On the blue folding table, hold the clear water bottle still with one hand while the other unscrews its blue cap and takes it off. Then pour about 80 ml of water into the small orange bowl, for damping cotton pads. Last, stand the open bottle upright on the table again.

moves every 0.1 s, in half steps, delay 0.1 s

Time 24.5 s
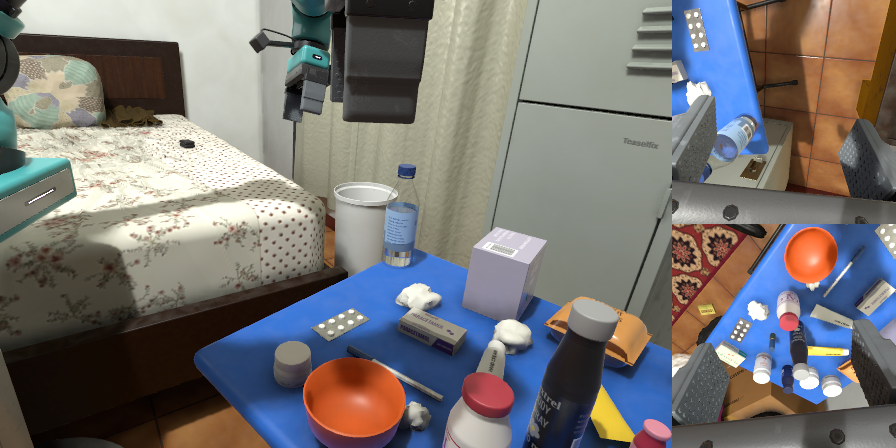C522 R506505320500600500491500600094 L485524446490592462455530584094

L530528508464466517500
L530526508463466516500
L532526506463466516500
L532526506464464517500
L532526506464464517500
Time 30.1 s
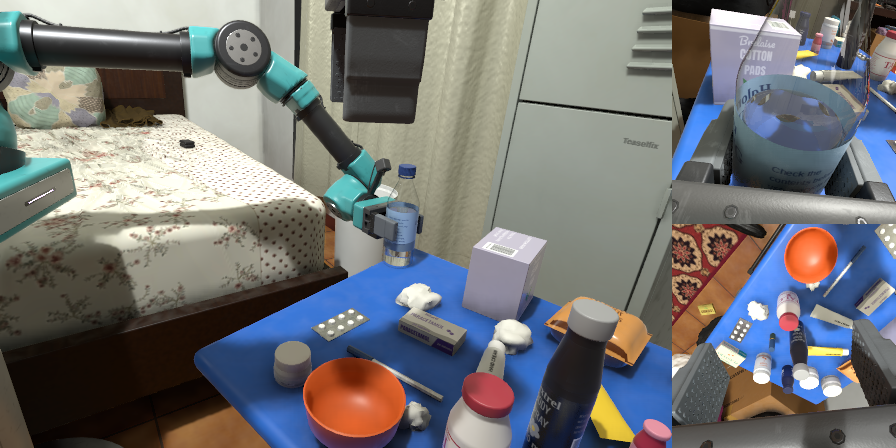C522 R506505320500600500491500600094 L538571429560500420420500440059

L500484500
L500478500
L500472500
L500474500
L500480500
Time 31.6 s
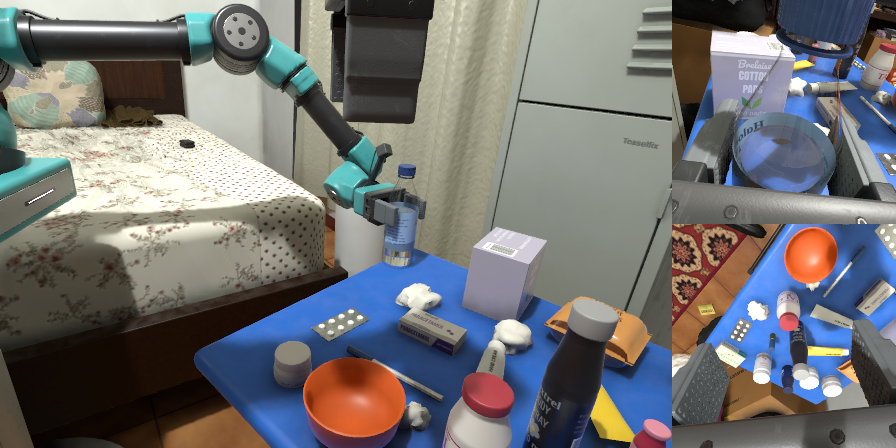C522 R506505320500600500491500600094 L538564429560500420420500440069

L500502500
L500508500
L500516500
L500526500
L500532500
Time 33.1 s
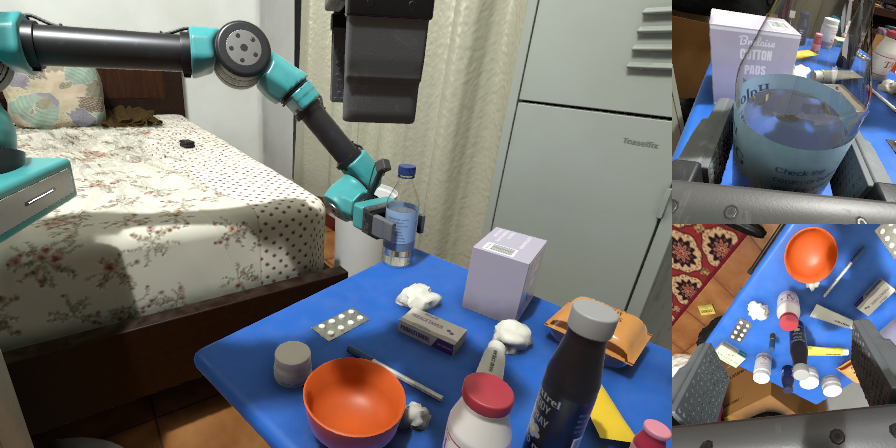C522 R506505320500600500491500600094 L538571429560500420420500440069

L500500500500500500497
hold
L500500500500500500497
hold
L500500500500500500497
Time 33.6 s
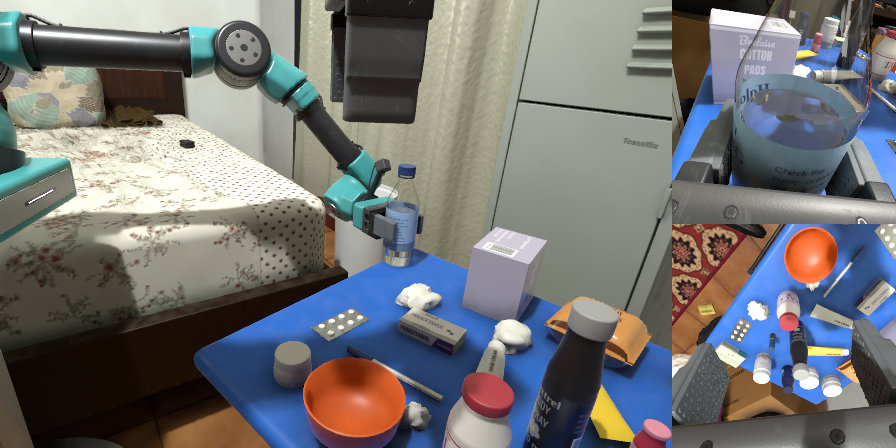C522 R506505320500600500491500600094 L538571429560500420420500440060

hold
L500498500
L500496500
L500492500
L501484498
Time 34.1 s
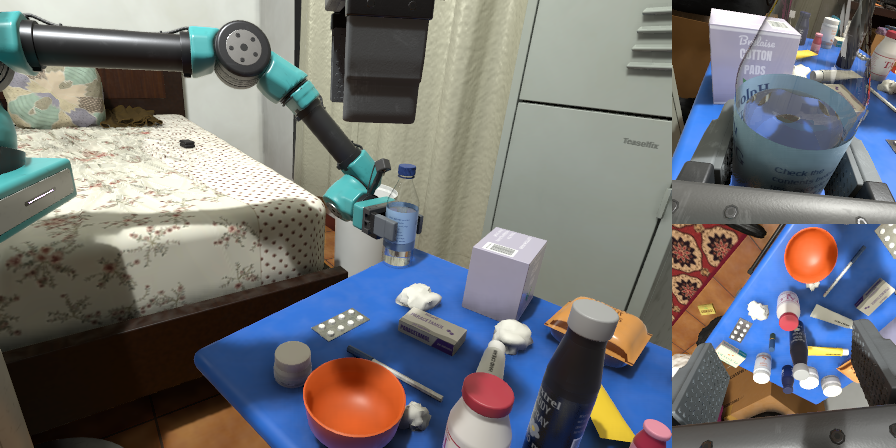C522 R506505320500600500491500600094 L538571429560500420420500440059

L501478498
L500472500
L499470502
L500478500
L502486501
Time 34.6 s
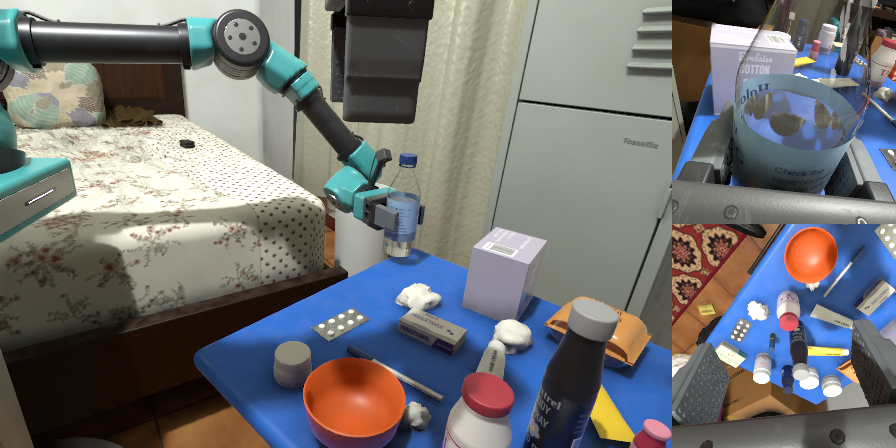C522 R506505320500600500491500600094 L538566429560500420420500440059

hold
L500496500
hold
hold
R501502508500504500460 L497500495500502500500
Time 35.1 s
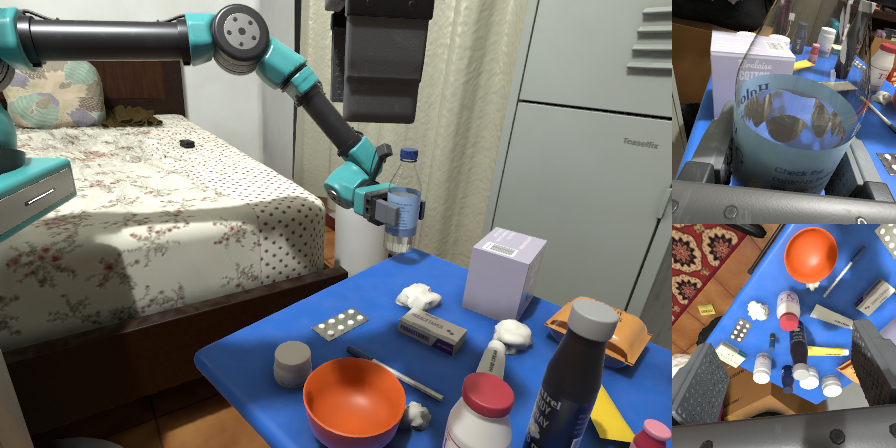C522 R506505320500600500491500600094 L538564429560500420420500440059

R503504518500510500460 L492500488500504500500
R506508536500520500460 L486500480500508500500
R507512553500528500466 L481498470500510500500
R508518573500538500500 L473500461500512500500
R512522584500546500500 L470500455500514500500
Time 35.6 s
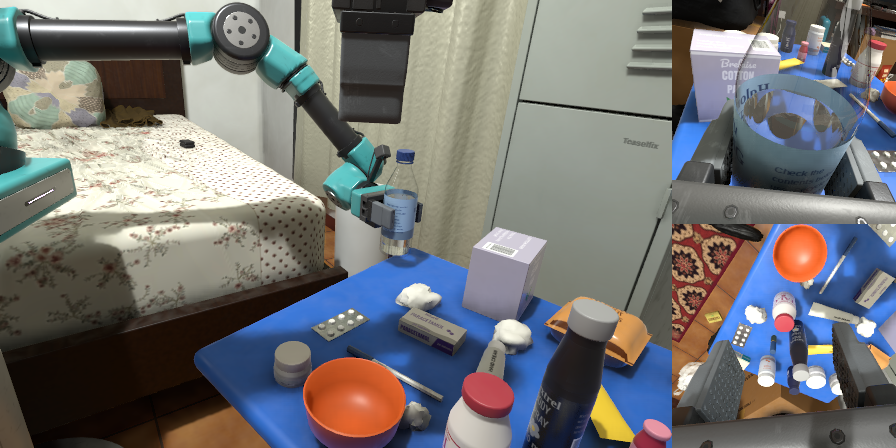C522 R507507327500600500505500600064 L535564425556500417417500444059

R513522593500550500500 L470498455500516500500
R511522597500552500500 L471498454500516500500
R511522597501552498500 L471500454500516500500
R513524595501552498500 L468502454500516500500
R513526595500554500500 L470502455500516500500
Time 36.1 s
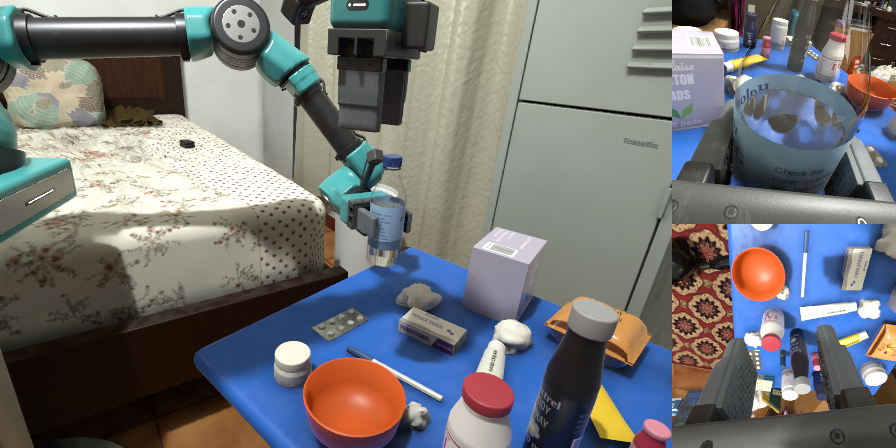C522 R510513352500600500550500587048 L527564412544500410410500456059

R513526595500552500500 L471506457500516500500
R513528595501552498500 L475512462500514500500
R513530593501552498500 L478518470500512500500
R511536594500554500500 L484518478500510500500
R511538591500552500500 L490518487500508500500
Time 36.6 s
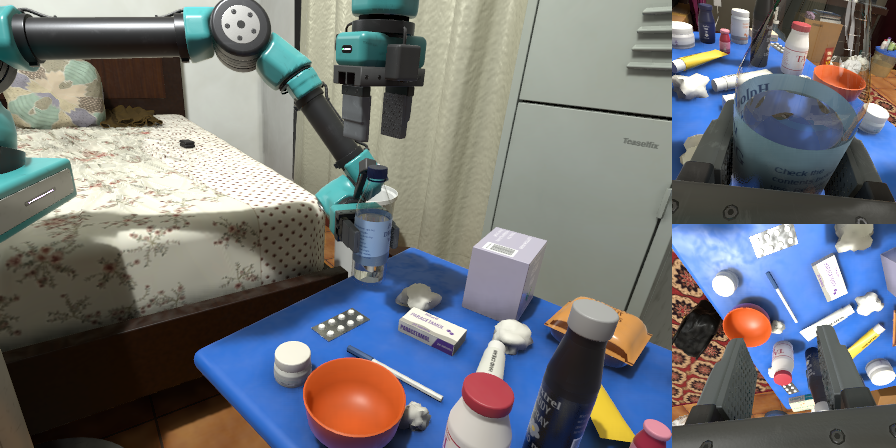C522 R514520378500600500585500553048 L520567402531500405405500469059

R510538583503548500500 L495518493500506500500
R510538572501544498500 L497514495500504500500
R507534559500536500500 L497508497
R506530545500528500500 L498504499500502500500
R505520528501520498500 L500502500
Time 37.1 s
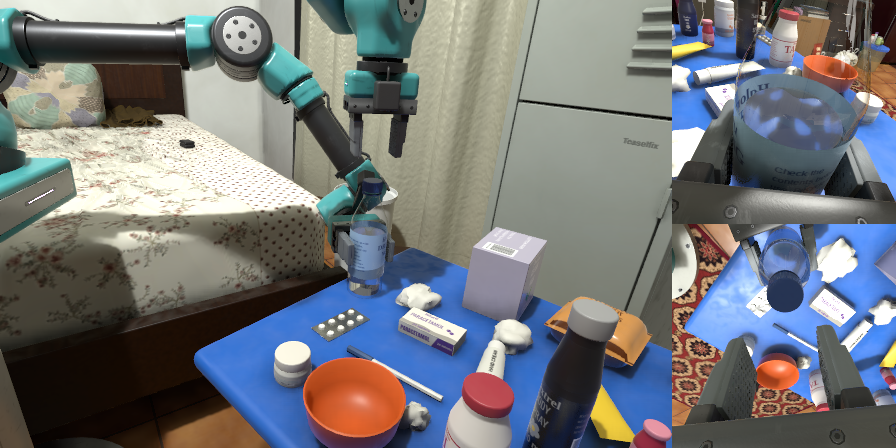C522 R516530399500600500599500512048 L518571400526500404404500474059

R503514518500512500500
hold
R499502502
hold
R500500500
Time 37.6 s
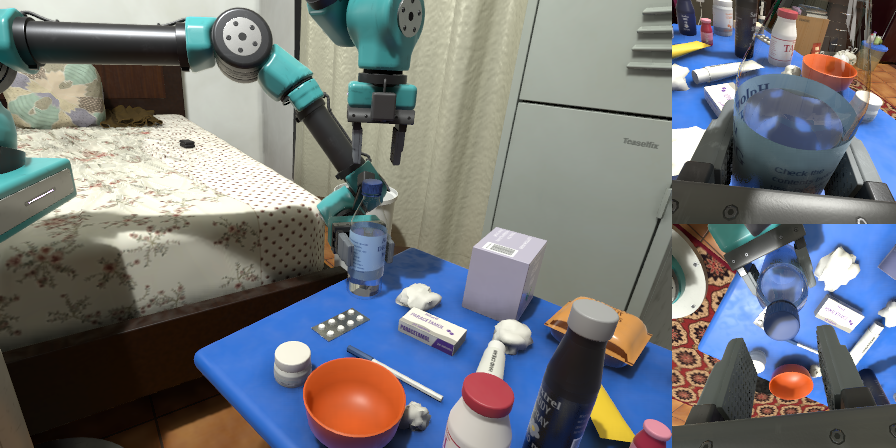C522 R517534404500600500600500502048 L518571400526500403403500474059

R500500500500500500494
R500508500
R499516502
R499528502
R499534502
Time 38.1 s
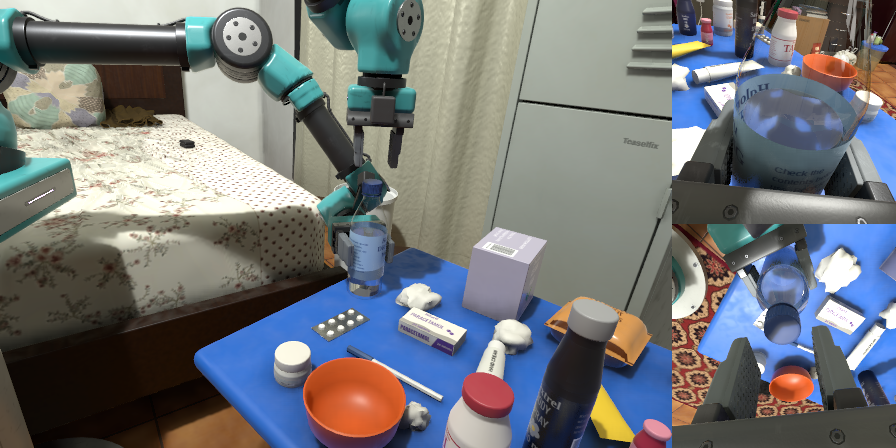C522 R517535404500600500600500502042 L518571400526500403403500474059

R500536500
R500532500
R500526500
R500516500
R500506500
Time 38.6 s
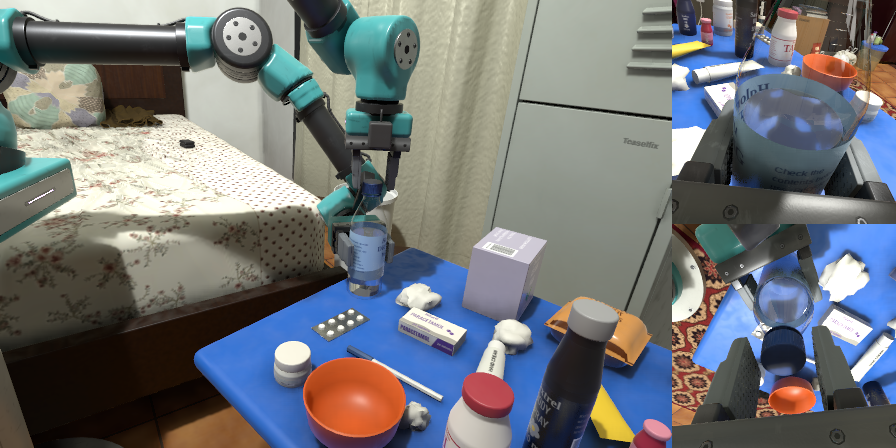C522 R517544404500600500600500502042 L518571400526500403403500474059

hold
R500500500
hold
R500500500501500498495
hold
R500500500500500500495
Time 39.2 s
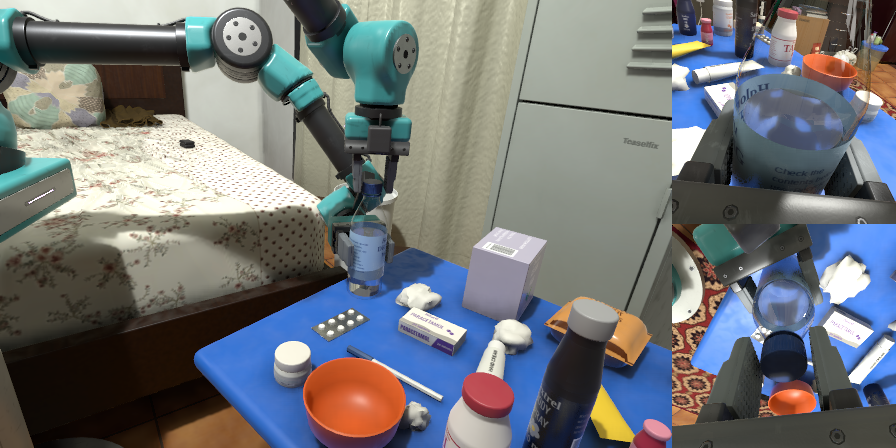C522 R517545404500600500600500502037 L518571400526500403403500474059

hold
R500500500500500500495
hold
R500500500500500500495
hold
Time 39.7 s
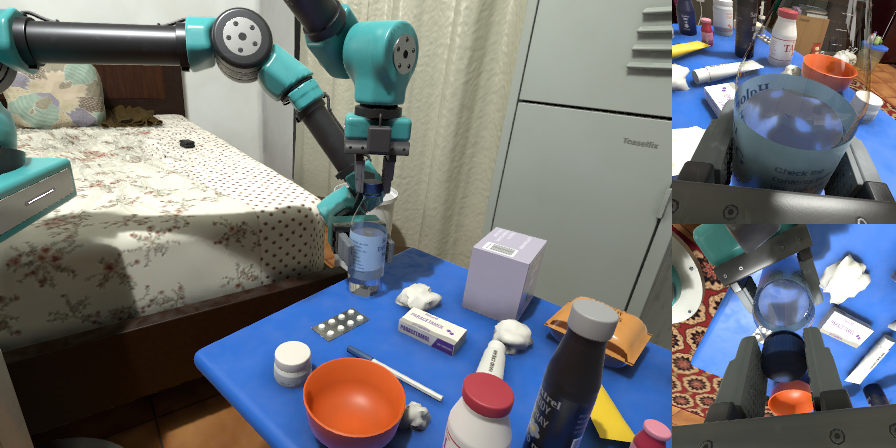C522 R517545404500600500600500502031 L518571400526500403403500474059

R500500500500496500500
R500498500500476500500
R500498500500452500500
R500498500500426500500
R500498500500406500500
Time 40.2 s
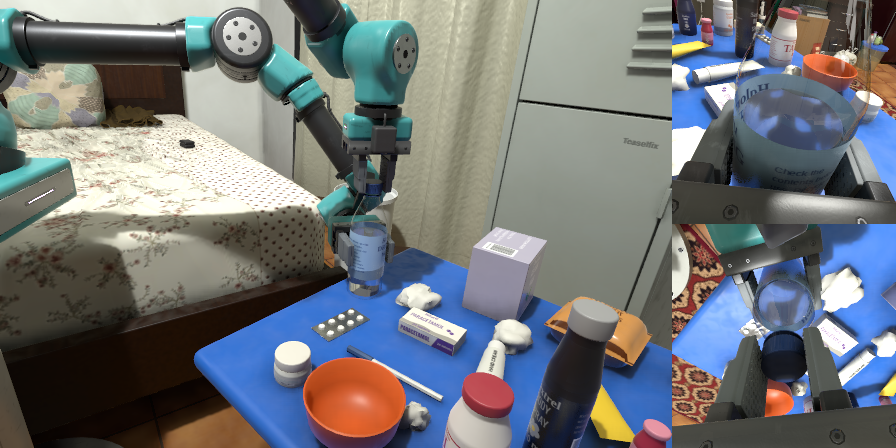C522 R517545404500600500596500527030 L518571400526500403403500474059

R500498500500398500500
R500498500500396500500
R500498500500398500500
R500498500498396499500
R500498500498396499500
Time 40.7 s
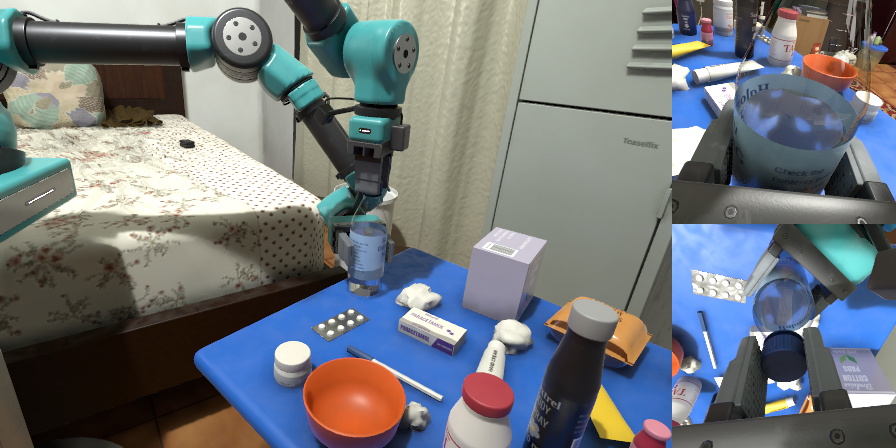C522 R516545404500600500533500594030 L518571400526500403403499474059

R502498501500398500500
R503500500500396500500
R500500500498394499500
R500498500498394499500
R502498501498396499500
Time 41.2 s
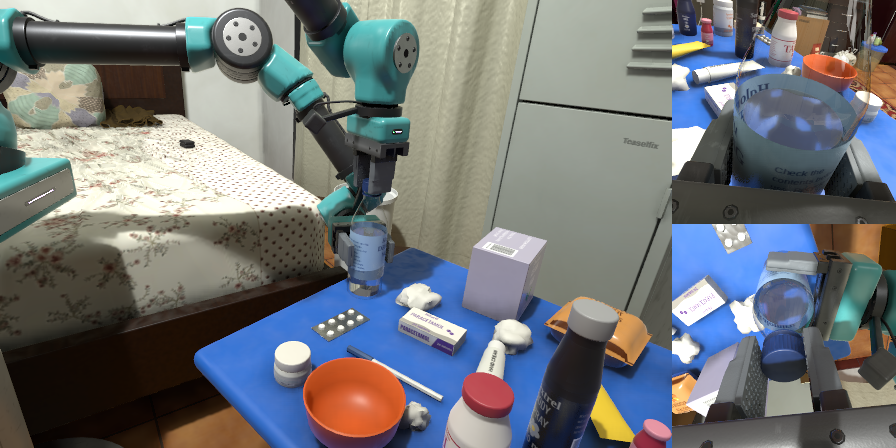C522 R516545404499600500440500580030 L518571400526499403403500474059

R503500500501398498500
R500500500501396498500
R500500500500398497500
R502498501500396497500
R502500501500396500500
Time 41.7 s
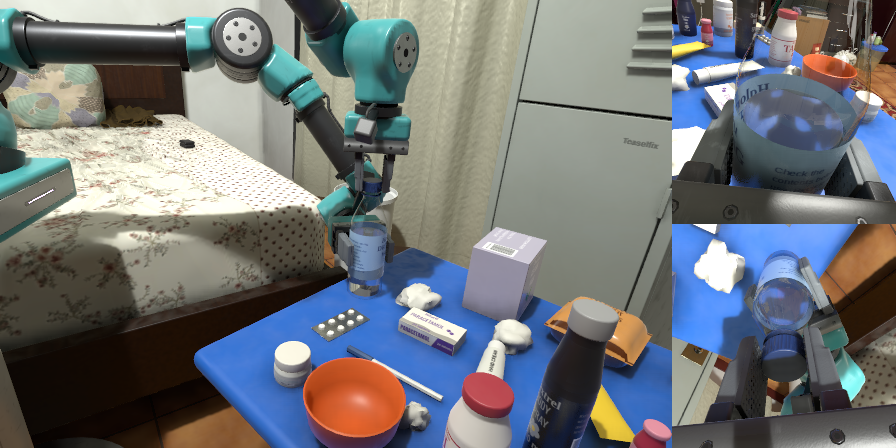C522 R516544404499600500400499495030 L518571400526499403403500474059

R502500501501396498500
R500500500501396498500
R500500500501396498500
R502500501501396498500
R502500501501396498500
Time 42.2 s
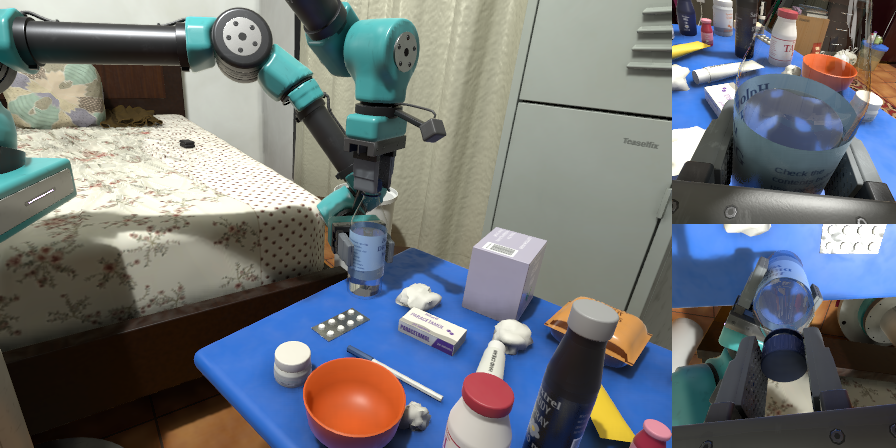C522 R517544404500600499448499414030 L518571400526500403403500474059

R499500502501396498500
R499500502501398498500
R500498500502412501500
R500498500502432501500
R500498500500460500500
